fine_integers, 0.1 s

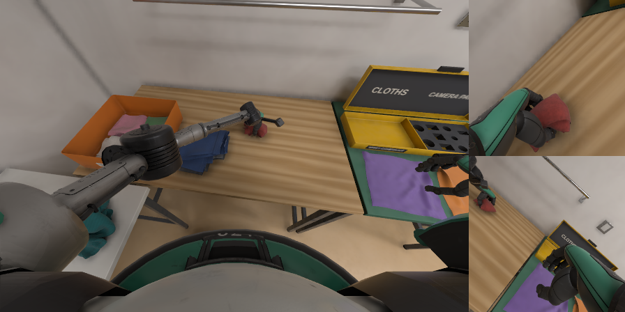R 265 -506 198, 25 0 -97, 97 -1 25, 35, tips 15 22 124, 21 72 126, 4 72 125, -12 72 122, -28 74 109. L 598 -103 15, 3 0 -100, -95 32 -3, 24, tips 15 -27 124, 21 -66 125, 4 -66 125, -13 -62 122, -27 -64 109. Base. Head 0 54. Camera 93 0 572, 54 0 -84, 0 -100 0
26523,-50563,19820,20920,20811,2712,3484,1498,2179,12422,2074,7165,12568,402,7161,12507,-1221,7203,12192,-2755,7437,10896,59842,-10313,1517,-18183,25334,-290,2411,1540,-2716,12384,2068,-6615,12482,412,-6640,12482,-1260,-6244,12199,-2719,-6389,10928,0,0,0,-7,9479

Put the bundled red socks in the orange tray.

26514,-50555,19827,20908,20845,2727,3509,1498,2149,12410,2077,7162,12570,403,7222,12489,-1219,7219,12195,-2814,7375,10940,59833,-10332,1509,-18179,25337,-293,460,1546,-3288,12253,2068,-6092,12418,413,-6347,12442,-1261,-5980,12203,-2719,-6177,10928,15,8,0,-7,9474
